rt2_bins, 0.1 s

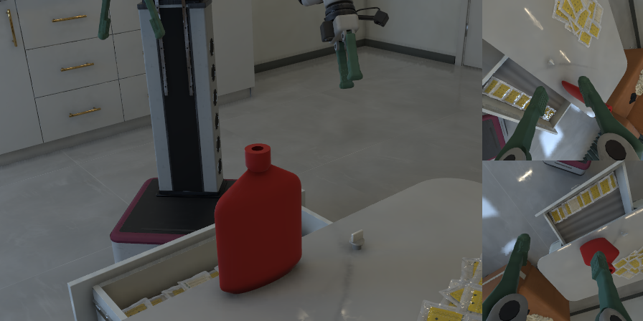R 522 78 915, 0 0 -100, 0 100 0, 100. L 429 508 795, 50 16 -85, 82 23 52, 52. Camera 1640 479 1151, -90 -16 -41, -15 99 -5

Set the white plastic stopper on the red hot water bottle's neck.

0 128 128 128 128 128 128 0 133 130 126 139 127 118 123
